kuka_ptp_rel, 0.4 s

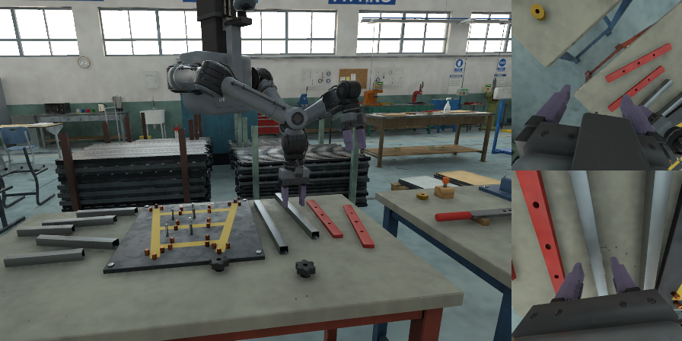R joints 89 21 -119 74 -62 7 -2, 559 -175 37, 0 0 -100, -55 -83 0, 50. L joints 44 -11 -10 75 -2 -106 16, 658 76 208, 24 -7 -97, -1 -100 7, 94. Torso joints 490. Base. Camera 1127 -973 409, -66 71 -25, 73 68 -2

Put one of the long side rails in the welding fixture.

R: PTP_REL {A1 -2.24, A2 -2.09, A3 -2.59, A4 -3.65, A5 3.25, A6 0.77, A7 -0.55}
R: GRIP(10.0)
L: PTP_REL {A1 0.16, A2 -0.06, A3 0.01, A4 -0.09, A5 0.02, A6 -0.05, A7 0.02}
SET_torso({t1 -1.0})
